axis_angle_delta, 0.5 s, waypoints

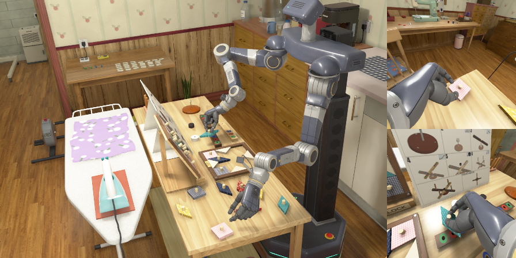R 485 -152 84, 36 36 -86, 69 -72 -1, 3, tips 15 33 124, 16 56 125, 7 45 63, -10 42 56, -22 42 51. L 615 489 67, 64 -16 -75, -23 -97 1, 13, tips 15 -27 124, 15 -67 126, 6 -43 74, -10 -40 66, -21 -39 60. Base. Camera 1001 1509 1010, -22 -86 -47, -96 29 -7

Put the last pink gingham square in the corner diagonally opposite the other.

right position: -0.7 14.6 0.0; rotation: 0.01 0.07 1.00 33.6; gripper: 0.0; thumb: 0.1 1.3 -0.4; index: 0.2 -1.4 -0.5; middle: 0.0 0.0 0.0; ring: 0.0 -0.1 0.1; little: 0.0 0.0 0.0
left position: 1.4 1.1 -1.2; rotation: -0.15 0.15 0.98 0.6; thumb: 0.0 0.0 0.0; index: 0.0 0.0 0.0; middle: 0.0 -0.1 0.0; ring: 0.0 0.0 0.0; little: 0.0 0.0 0.0
